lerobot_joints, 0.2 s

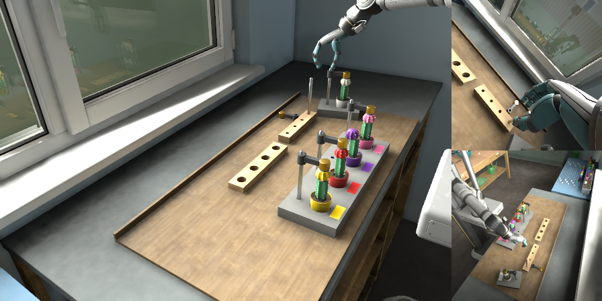R joints 62 38 44 74 0 49 -38, 555 -217 234, -2 8 -100, 99 15 -1, 30, tips 13 18 105, 20 60 106, 5 60 105. Torso joints 536. Base. Camera 149 877 615, 51 -69 -52, -82 -57 -5
{"j1.pos": 61.6, "j2.pos": 38.2, "j3.pos": 43.9, "j4.pos": 74.1, "j5.pos": 0.0, "j6.pos": 48.6, "j7.pos": -37.7, "grip.pos": 37, "thumb_x.pos": 12.7, "thumb_y.pos": 18.2, "thumb_z.pos": 104.5, "index_x.pos": 20.2, "index_y.pos": 60.3, "index_z.pos": 105.7, "middle_x.pos": 5.2, "middle_y.pos": 60.4, "middle_z.pos": 105.1, "t1.pos": 536.5, "forward.pos": 0.0, "left.pos": 0.0, "turn_left.pos": 0.0}

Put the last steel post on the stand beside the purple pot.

{"j1.pos": 54.5, "j2.pos": 37.8, "j3.pos": 36.5, "j4.pos": 71.8, "j5.pos": -4.1, "j6.pos": 43.7, "j7.pos": -24.7, "grip.pos": 37, "thumb_x.pos": 13.1, "thumb_y.pos": 18.9, "thumb_z.pos": 104.5, "index_x.pos": 20.3, "index_y.pos": 60.4, "index_z.pos": 105.7, "middle_x.pos": 5.2, "middle_y.pos": 60.2, "middle_z.pos": 105.1, "t1.pos": 536.5, "forward.pos": 0.0, "left.pos": -0.1, "turn_left.pos": 0.0}
